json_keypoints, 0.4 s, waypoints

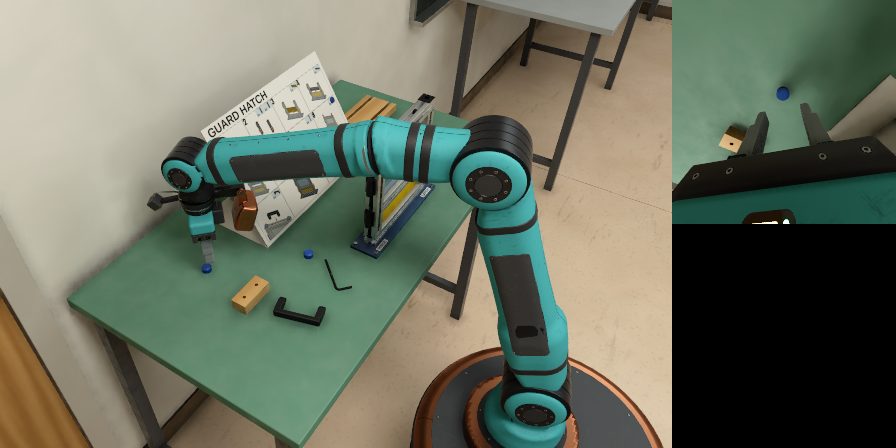R 750 241 66, -1 0 -100, 75 -66 0, 45. Camera 17 824 977, 41 -60 -68, -82 -57 0
{"arm": {"points": [750.9, 241.0, 185.7, 725.7, 262.3, 65.8, 774.7, 218.8, 65.6]}}

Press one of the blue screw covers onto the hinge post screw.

{"arm": {"points": [758.5, 250.5, 172.2, 733.3, 271.5, 52.3, 783.5, 229.4, 52.2]}}
